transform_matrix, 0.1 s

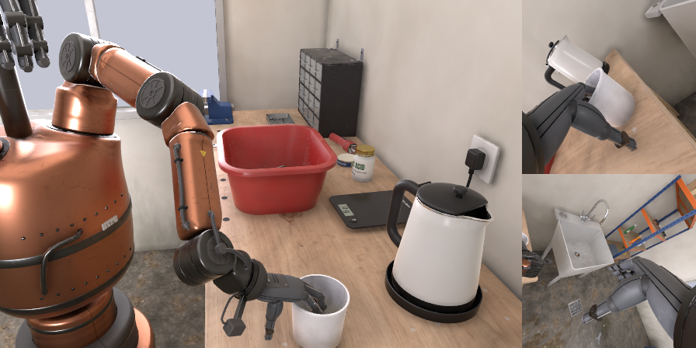R 477 -144 506, 0 0 -100, 97 -24 0, 81, tips 13 -10 103, 18 89 104, 3 90 105, -11 90 102. L 654 103 44, 12 18 -98, -58 -79 -21, 81, tips 13 10 103, 18 -88 105, 4 -89 105, -10 -90 102. Camera 915 -321 563, -56 71 -43, 79 62 -1
right matrix: 0.243 0.970 0.003 0.477 0.970 -0.243 0.003 -0.144 0.004 0.003 -1.000 0.506; gripper: 0.081; thumb: 0.013 -0.010 0.103; index: 0.018 0.089 0.104; middle: 0.003 0.090 0.105; ring: -0.011 0.090 0.102
left matrix: 0.805 -0.581 0.121 0.654 -0.593 -0.785 0.178 0.103 -0.009 -0.215 -0.977 0.044; gripper: 0.081; thumb: 0.013 0.010 0.103; index: 0.018 -0.088 0.105; middle: 0.004 -0.089 0.105; ring: -0.010 -0.090 0.102

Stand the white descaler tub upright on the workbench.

right matrix: 0.243 0.970 0.004 0.477 0.970 -0.243 0.003 -0.144 0.004 0.003 -1.000 0.506
left matrix: 0.805 -0.581 0.120 0.653 -0.593 -0.785 0.178 0.102 -0.009 -0.215 -0.977 0.049; thumb: 0.013 0.011 0.104; index: 0.018 -0.090 0.104
